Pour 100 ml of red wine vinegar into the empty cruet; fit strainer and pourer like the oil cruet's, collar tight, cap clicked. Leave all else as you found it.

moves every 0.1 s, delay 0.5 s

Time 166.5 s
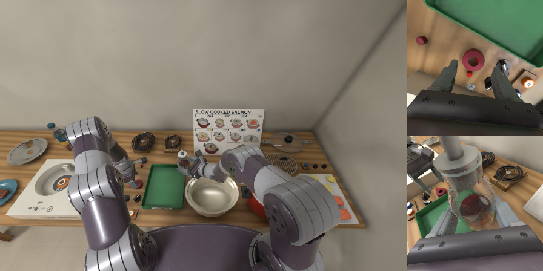C549 R473682364425545548554500584069e528593308 L408708351501600500528499404067e419586327 E500549

L500517501
L500521501500499501500
L500521500
L500517499
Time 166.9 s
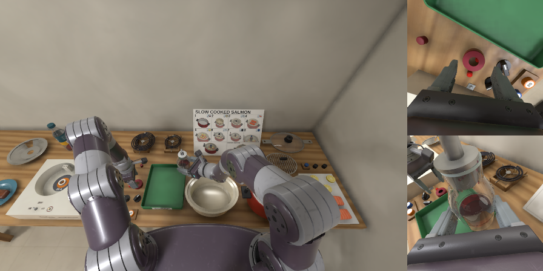C549 R473682364425545548554500584069e528593308 L408709351500600500528500404067e419587327 E500549

L501512499
L501508499
hold
hold
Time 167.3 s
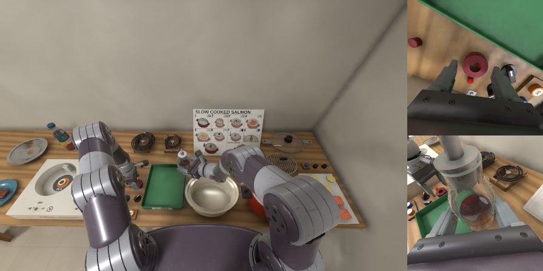C549 R473682364425546548554500584069e528593308 L407717352500600500529500404067e418594329 E500549

hold
hold
L501499499500500500480
hold
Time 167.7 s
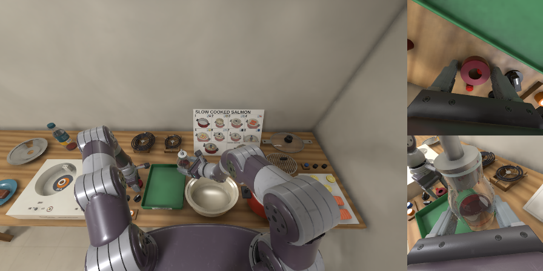C549 R473682364425545548554500584069e528593308 L407722351500600500529500404067e418598329 E500549

hold
hold
hold
hold
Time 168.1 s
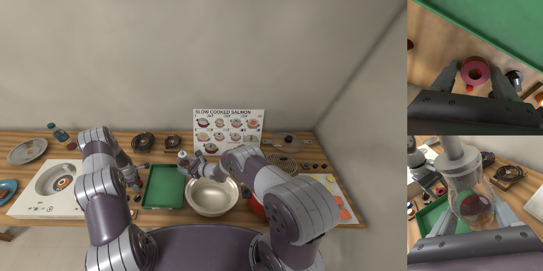C549 R473682364425545548554500584069e528593308 L407721351500600500529500404058e418598329 E500549

hold
hold
L500497499
L500495499
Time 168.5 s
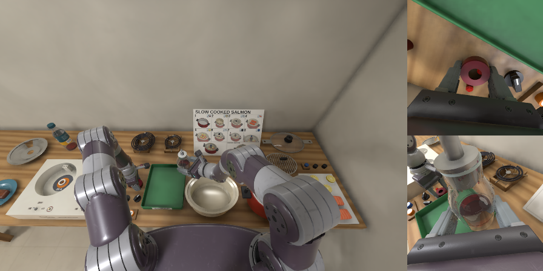C549 R473682364425545548554500584069e528593308 L407722351500600500529500404053e418598329 E500549

L501491499
L501486499
L502479499
L502472499
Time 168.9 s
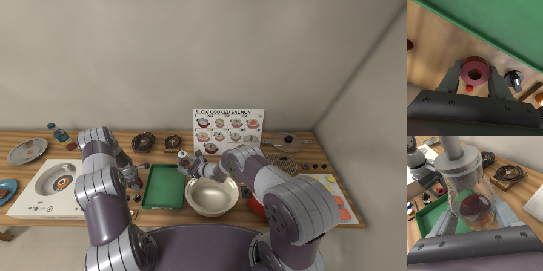C549 R473682364425545548554500584069e528593308 L407721351500600500529500404053e418598329 E500549

L507468499500498500500
L515464499500495500500
L524463500499492500500
L533462500499489499500
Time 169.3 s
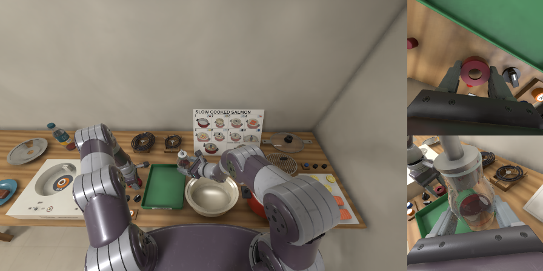C549 R473682364425545548554500584069e528593308 L407716351500600500529500404053e418593328 E500549

L538463500500487499500
L539464500500486499500
L540463500499486499500
L541463500499487500500
